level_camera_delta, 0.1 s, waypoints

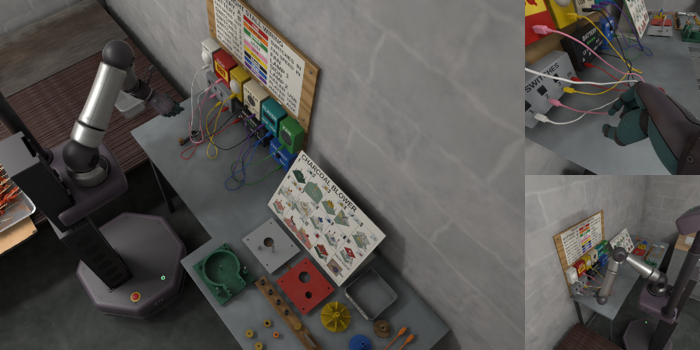R -335 1548 1228, 46 79 41, 66 1 -75, 8, tips 15 30 124, 15 63 126, 6 43 74, -10 41 66, -22 39 59. Base. Camera 1634, 1 87 50, 100 -1 0

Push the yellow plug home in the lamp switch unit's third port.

R560510520510508508500t499499500i500500500m500500500l500500500 B500500500
